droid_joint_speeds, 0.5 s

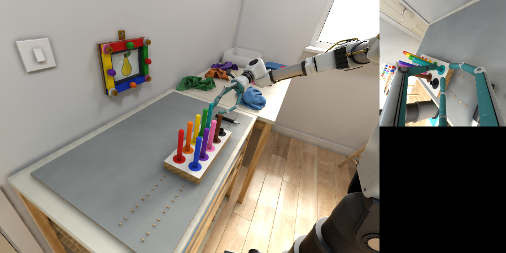R joints 12 78 -40 78 -29 62 -118, 491 -383 109, 30 80 -52, -8 -52 -85, 38, tips 0 -25 200, 22 13 200, -22 13 200. Torso joints 368. Base. Camera 234 390 529, 37 -75 -56, -86 -50 9

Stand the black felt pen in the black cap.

[0.33, 0.09, -0.15, 0.11, -0.71, -0.11, 0.96, 0.78, 0.000, 0.000, 0.000, 0.000, 0.000, 0.000, 0.000, 0.000, 0.000, 0.000, 0.000, 0.000, 0.000]
